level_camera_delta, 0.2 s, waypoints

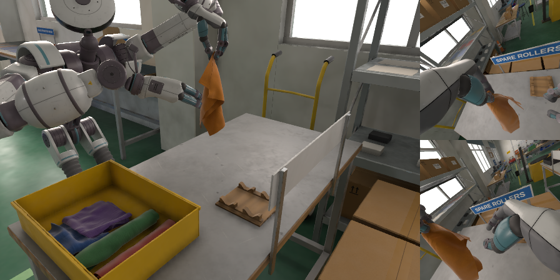R -58 289 947, 57 48 67, 76 1 -65, 26, tips 22 35 153, 30 81 155, 6 81 154. L 14 173 1081, 7 100 -2, -99 7 9, 0, tips 19 -49 154, 26 -66 155, 8 -65 157. Base. Camera 1465, 0 42 91, 100 -1 0

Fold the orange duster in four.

R515493508502502498499t500501500i500499499m500500500 L506494498500487497500t506466486i503521491m500515492 B500500500
